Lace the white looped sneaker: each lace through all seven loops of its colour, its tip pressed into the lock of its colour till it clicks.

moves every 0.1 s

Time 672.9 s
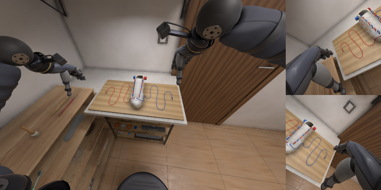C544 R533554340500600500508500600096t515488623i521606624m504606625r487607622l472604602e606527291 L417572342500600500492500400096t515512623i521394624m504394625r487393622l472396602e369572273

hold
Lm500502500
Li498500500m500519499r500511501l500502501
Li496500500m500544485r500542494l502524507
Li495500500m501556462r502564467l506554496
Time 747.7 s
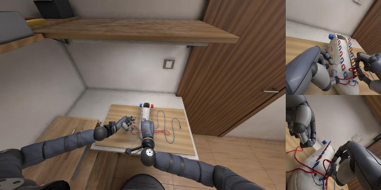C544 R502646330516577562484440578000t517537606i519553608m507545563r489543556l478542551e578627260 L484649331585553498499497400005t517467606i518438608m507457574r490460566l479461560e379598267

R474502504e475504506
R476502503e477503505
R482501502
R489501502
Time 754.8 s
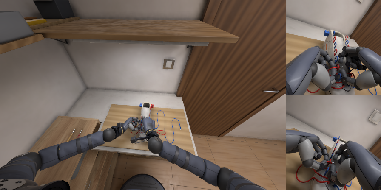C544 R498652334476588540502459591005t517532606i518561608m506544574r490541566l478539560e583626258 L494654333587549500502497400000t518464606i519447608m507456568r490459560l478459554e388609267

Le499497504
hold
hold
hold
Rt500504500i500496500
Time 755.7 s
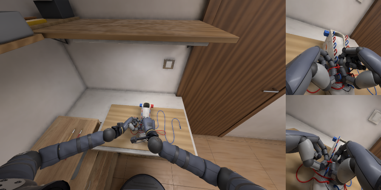C544 R498652334476588540502459591000t517537606i518557608m506544574r490541566l478539560e583626258 L494654333587549500502497400000t518464606i519447608m507456568r490459560l478459554e387608268

Rt500501500i501495500
Rt500502500i500496499
Rt500499500i500499499
Rt501501498i501498498m500500498r500500497l501501498
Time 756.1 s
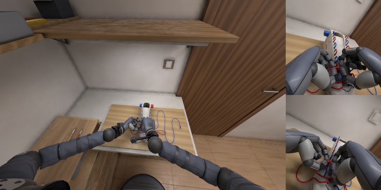C544 R498652334476588540502459591000t517537607i519553608m506544574r490541566l478539560e583626258 L494654333587549500502497400000t517464606i519447608m507456568r490459560l478459554e387608268

Rm500500497
Rt501503499i501497499m500500497l501500497
Rt500503499m500500497r500500497l500500498
Rm500500497l500500498
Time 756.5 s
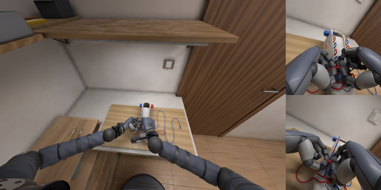C544 R498652334476588540502459591000t518537606i520552608m506544571r490540563l479539557e583626258 L494654333587549500502497400000t517464606i519447608m507456568r490459560l478459554e387608268

Ri500497499m500500497r500500497l500500498
Rm500500497r500501497l500501498
Li500502499l501500501
Lt500499500i500500499m500500502r500500502
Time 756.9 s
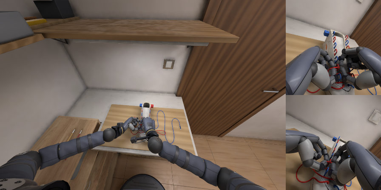C544 R498652334476588540502459591000t518537606i519552608m506544567r490541560l478540554e583626258 L494654333587549500502497400000t517464606i519447608m507456568r490459560l478459554e387608268

Lt500502500i499495500m500500504r500501504l501502503
Lt500503500i499492500m500500505r500501505l500501504
Lt500504500i499492500m499500505r500502503l500501504
Lt500502500m499500502r500500502l500500502
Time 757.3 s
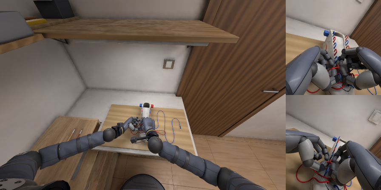C544 R498652334476588540502459591000t517537606i519552608m506544567r490541559l478540554e583626258 L494654333587549500502497400003t517466606i518440607m507457573r490460565l479461559e387608268

Li500498500m500500501r500500501l500500501
L499498500
R501499500499501500500 L498496500
R504498500497502500500 L497493500
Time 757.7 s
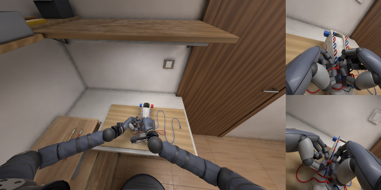C544 R498652334476589540503460591000t517537606i519552608m506544567r490541559l478540554e583626258 L494653333587549500502497400005t517467606i518438607m507457574r490460566l479461559e387607268

R508497499495502500500 L496490500
R511496499492502501500 L496486501502500503500
R513495499491503501500 L499483501504500507500
R513494499492503501500e508494507 L504481502507500512500
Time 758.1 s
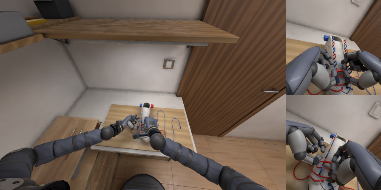C544 R502651333477592531506469595000t517537606i519552608m506544567r490541559l478540554e585625259 L492647334585553502502500400005t517467606i518438607m507457574r490460566l479461559e384603271

R513492500494502501500 L506480503509500515500
R510491501495501505500 L507481503510500516500
R507491502496500509500 L507484503510500515500
R504490504496500514500 L506490502509501515500
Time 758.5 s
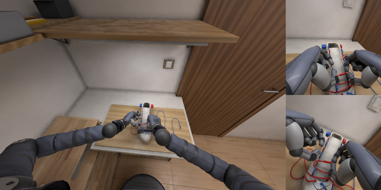C544 R506647333470592525510477597000t517537606i519552608m506544567r490541559l478540554e589622260 L494640335571570510501514401005t517467606i518438607m507457574r490460566l479461559e386600278

R502491505496500517500 L506495502509500514500
R501494505495500519500 L506498502509500514500e512502513
R502497505495500519500 L506499502509500514500e512502513
R502499505495500519500 L506499501509500514500
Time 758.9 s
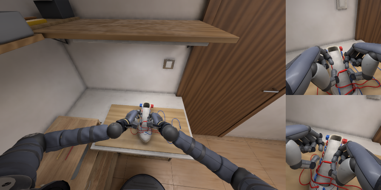C544 R506644335447583519515487598000t517537606i519552608m506544567r490541559l478540554e594621257 L496639337555581520496527404005t517467606i518438607m507457574r490460566l479461559e390601283

R501500504496500519500 L506499501509500514500
R501500504496500519500 L505499502509500514500
R501501504495500518500 L505499502508500513500
R501501503496500514500 L505500501507500511500
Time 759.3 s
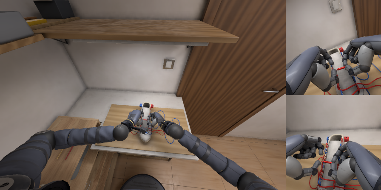C544 R505643337426566513517499599000t517537606i519552608m506544567r490541559l478540554e598619254 L498639338538587531489538408005t517467606i518438607m507457574r490460566l479461559e397603287

R501501502497500510500 L503500501505500508500
R501501501499500506500 L501500500503500505500
Re502498501
L500500500500500500500
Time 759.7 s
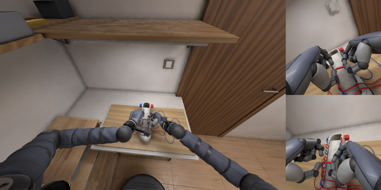C544 R505644337420559512516503599000t517537606i519552608m506544567r490541559l478540554e599619253 L498639338530588536486541410005t517467606i518438607m507457574r490460566l479461559e399604289

R499499500
L501500500
L502501500
L503503500500499499500e503501502
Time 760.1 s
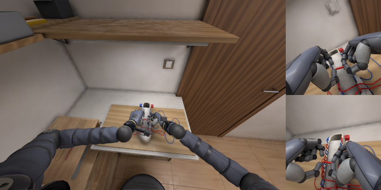C544 R505643337420559512516503599000t517537606i519552608m506544567r490541559l478540554e599619253 L499639338530588535486541410005t517467606i518438607m507457574r490460566l479461559e400604289

L505505500501498498500
L506506500501498498500
L505506500
L504505500500499499500
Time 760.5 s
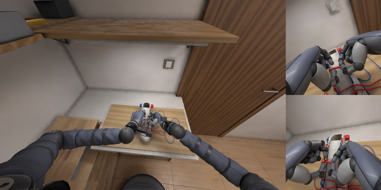C544 R505643337420559512516503599000t517537606i519552608m506544567r490541559l478540554e599619253 L501642338532587537489542410005t517467606i518438607m507457574r490460566l479461559e402606289

L502503500500499499500
hold
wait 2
Lt500495500i500504500
hold
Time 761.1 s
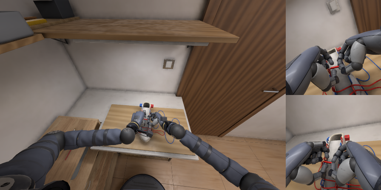C544 R505643337420559512516503599000t517537606i519552608m506544567r490541559l478540554e599619253 L501642338532587537490542410004t517467606i518439608m507457574r490460566l479461559e403607288

Li500505500
Lt500503500i500505500
Li500505500
Li500505500
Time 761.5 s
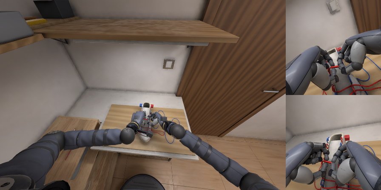C544 R505643337420559512516503599000t517537606i519552608m506544567r490541559l478540554e599619253 L501642338532587537490542410000t517466606i519445608m507457574r490460566l479461559e403607288

Lt500501500i500501500
Lt501497499i501502499m500500499r500500499l500500499
Li501501498m500500497r500500497l501500497
Lt500496499i500502499
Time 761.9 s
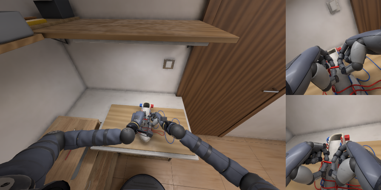C544 R505643337420559512516503599000t517537606i519552608m506544567r490541559l478540554e599619253 L501642338532587537490542410000t518465606i519447608m507457573r490460565l479461559e403607288

Lt500497499i500503499m500500497r500500497
Lm500500497r500500497l500500498
Lm500500497l500500498
Lt500497499m500500497
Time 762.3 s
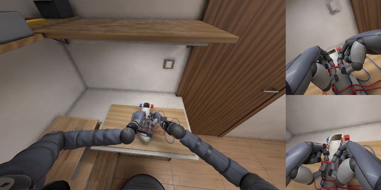C544 R505643337420559512516503599000t517537606i519552608m506544567r490541559l478540554e599619253 L501642338532587537490542410000t518464606i519447608m507456569r491460561l479461555e403607288

Lr499499498l500499498
Lm500499498
hold
Rt501502499i500499499
Rt501500500i500499500
Rt500498500i500502500
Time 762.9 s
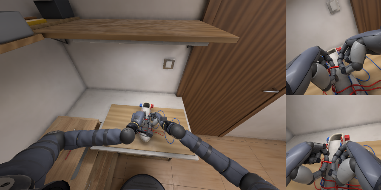C544 R505643337420559512516503599000t517537606i519552608m506544567r490541559l478540554e599619253 L501642338532587537490542410000t517464606i519447608m507455566r490459559l478460554e403607288

Rt500497500i500503500
Rt500495500i500505500
Ri499508500m500500503r500500502l500500502
Rt500498501m500500505r500499504
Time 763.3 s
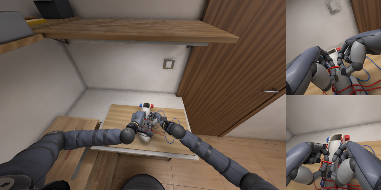C544 R505643337420559512516503599003t517532606i519557608m506544567r490541560l478540554e599619253 L501642338532587537490542410000t517464606i519447608m507455566r490459559l478460554e403607288

Rm500500506r500499505
R501500500t500501500r500499503l500500502
Rm500500503r500500502
R504500500r500500502l500500502
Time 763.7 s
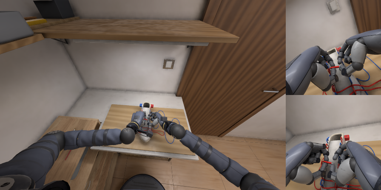C544 R505643337420559512516503599005t517533606i518562608m506544573r490540564l478540557e600619253 L501642338532587537490542410000t517464606i519447608m507455566r490459559l478460554e403607288

R508500499
R510503499 L500503500
R510506500l501499501 L500507501500501501500
R508509501 L501510502499502501500
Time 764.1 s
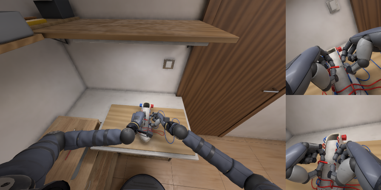C544 R509645337420559512516503599004t517533606i518562608m506543574r490540566l478540559e602617252 L501644339532587537490542410000t517464606i519447608m507455566r490459559l478460554e403607288

R506512502500501500500 L501511502499502501500
R503514501 L500510502500502501500
R501513501 L500509502500502501500
R500511500 L500506501
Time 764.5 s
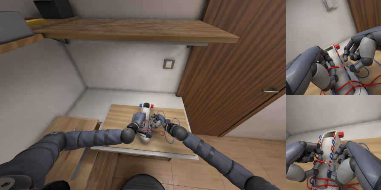C544 R511650338420559512517503598004t517533606i518562608m506543574r490540566l479539559e602618250 L501648340531588535486541410000t517464606i519447608m507455566r490459559l478460554e403608288

R499508500 L501503500
R499505500
L500500500
hold
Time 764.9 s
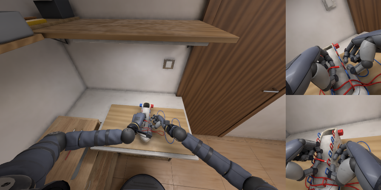C544 R510652338420559512517503598004t517533606i518562608m506543574r490540566l479539559e601619250 L502649340531588535486541410000t517464606i519447608m507455566r490459559l478460554e403608288

hold
R500500500500500501500 L501500500500500499500
R500500500500500502500 L503500500501500498500
R500500500500500504500 L505501499
R499500500500500505500 L507502499e506502502
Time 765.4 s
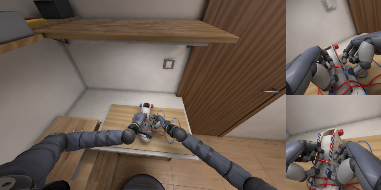C544 R510652338418556512517503598004t517533606i518562608m506543574r490540566l479539559e601619250 L503649339533587536487542410000t517464606i519447608m507455566r490459559l478460554e404609287

R499501500500500505500 L508502499e507502503
R499500500500500504500 L507503500e507503502
R499500500500500504500 L506504499e506503501
L505502499
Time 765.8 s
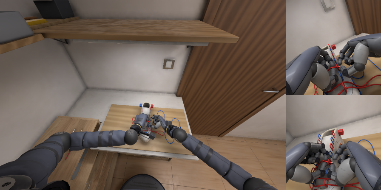C544 R510652338415551512517504598004t517533606i518562608m506543574r490540566l479539559e601619249 L506651339533587536487542410000t517464606i519447608m507455566r490459559l478460554e407610288

R500500499500500501500
hold
R500500500 Lt501498500m500501501r500499500
Lr500499501l500500501
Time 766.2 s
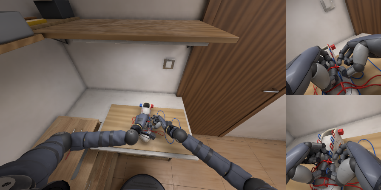C544 R510652338414550512517504598004t517533606i518562608m506543574r490540566l479539559e601619249 L506651339533587536487542410000t517464606i519447608m507456566r490459559l478460554e407610288

Rt500504500i500495499
Lt500498499m500500501
Rt500504500i500495500
Ri501495500
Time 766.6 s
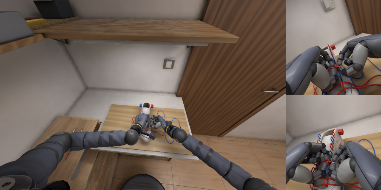C544 R510652338414550512517504598000t518537606i518557608m507543574r490540566l479539559e601619249 L506651339533587536487542410000t518464606i519447608m507456567r490458560l478460555e407610288

Ri501495500
Rt500501500i501495500
Rt500498500i500499500
Rt500501498i500498498m500500499r500500498l500500499
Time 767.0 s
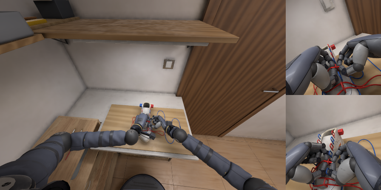C544 R510652338414550512517504598000t517536607i519553608m507544574r490540566l479539559e601619249 L506651339533587536487542410000t517464606i519447608m507456568r490458560l478460555e407610288

Rm500500497r500500497l500500497
Rt500504498i500497498
Rm500500497r500500497
Rm500500497r500500497l501501498
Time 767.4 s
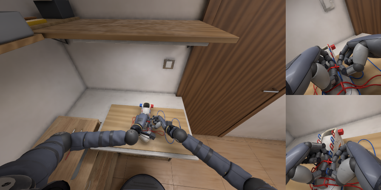C544 R510652338414550512517504598000t517537605i519553607m507544571r490540563l478539556e601619249 L506651339533587536487542410000t517464606i519447608m507456568r490458560l478460555e407610288

Rm500500497l501501498
Rt501504499i501497499m500500497r500501498 Li500502499
Rt501505498i501495498m500500497r500501498l500501498 Lt500499500i500501500
Rt501506497m500500497r500501497l500500498 Lt500501500i500499500
Rt501506497i501494497m500500497l500500498 Lt500503500i500498500
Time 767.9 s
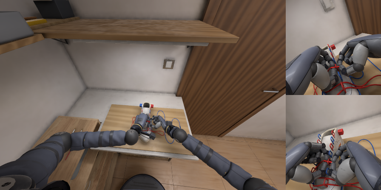C544 R510652338414550512517504598000t518537606i519552608m507544566r490541559l479541553e601619249 L506651339533587536487542410000t517465607i519447608m507456568r490458560l478460555e407610288

Rt501505498m500500497r500501497l500501498 Lt500504501i500496500
Rt500503499i500497499m500501498 Lt500505501i499495500
Rm500501500r500501500l501500500 Lt500502500i499494500m500500501r500500501l500500501
Rm500500502l500499501 Lt500499499m500500504r500501503l501501502
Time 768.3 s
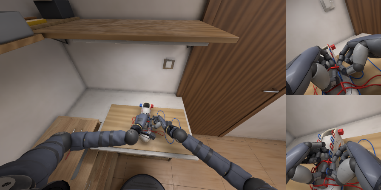C544 R510652338414550512517504598000t517537606i519552608m507544564r490542557l478542551e601619249 L506651339533587536487542410005t517469607i518441608m507456568r490458560l478460555e407610288

Rr500500502l500499502 Lm500500505r500501504l501502503
L500499500m499500502r500502503l501501503
L500497500m499500502r500500502
R503501500 L499494499m500500502r500500502l500500502
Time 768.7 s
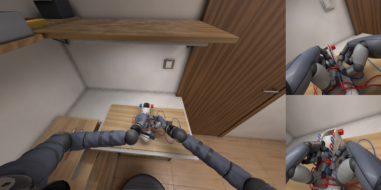C544 R510652338414550512517504598000t517537606i519552608m507544566r490542559l478541553e601619249 L506650339533587536487542410005t517467606i518439608m506456572r490460564l479461558e407610288

R506503499i501497498 L498491498m500500502
R509504499t501504498 L497488498m500500502
R513504498r500500499 L495487499r500500501
R518502499501500499500m500500499l501500499 L492487500
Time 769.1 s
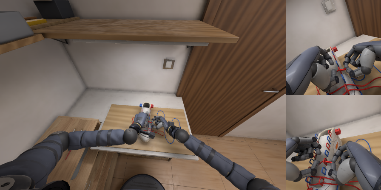C544 R513654337415550512517504598000t518537606i520552608m507544566r490542559l478541553e604617249 L505646339533587536487542410004t517467606i518439608m506457574r490460566l478461559e405609289

R522499499503501496500 L489488500
R528494500505502492500 L487489501
R533490501507503488500r499501499 L486489501e486489500
R536487502508503486500 L486490501500500499500e486489500
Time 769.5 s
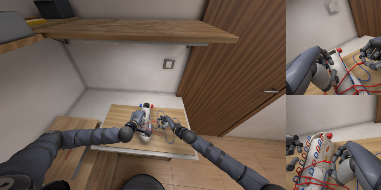C544 R525652338421558518519496598000t518537606i520552608m507544565r490542558l479541552e609613244 L500641339533587536487542410004t517467606i518439608m506457574r490460566l478461560e400605288

R537486502509504485500 L487491501e487490498
R538486503510504484500 L490494501498500498500e489493497
R538486502510504484500t501505497i501496497m500501499l500501499e513488486 L492497501497500497500e491494497
R538486502509504484500r500500499 L494500501497500496500e492496497
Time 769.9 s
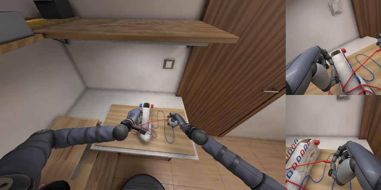C544 R542646339437571531522477595000t518537606i520552608m507544565r490542557l479541552e615608237 L495638339536587534488540409004t517467606i518439608m506457574r490460566l478461560e395601287

R537486503509504484500m500501498 L496501502497500495500e493496497
R537487503510504484500t501506497i500495497r500501499 L497502502496500495500
R538487503510504484500t501505498i500495498 L496502502496500495500
R539488503509504485500i500496498 L496502501496500495500
